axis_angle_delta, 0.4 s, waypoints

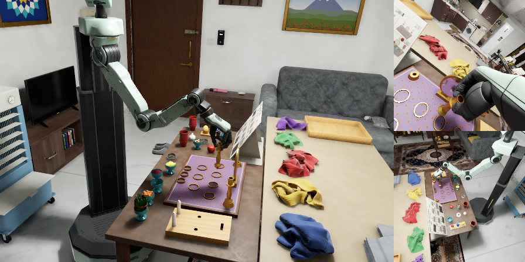R 639 376 1009, 1 0 -100, 66 75 0, 13, tips 19 39 148, 31 70 150, 8 72 150, -14 51 68. Base. Camera 1737 -414 1642, -79 47 -39, 50 87 5

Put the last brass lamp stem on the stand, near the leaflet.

position: -6.3 13.5 -0.3; rotation: 0.09 0.15 0.98 2.4; gripper: 0.0; thumb: 0.2 1.7 -0.6; index: -0.2 -0.9 -0.3; middle: -0.1 -0.8 -0.3; ring: 0.0 0.0 0.0
base: 0.0 0.0 0.0
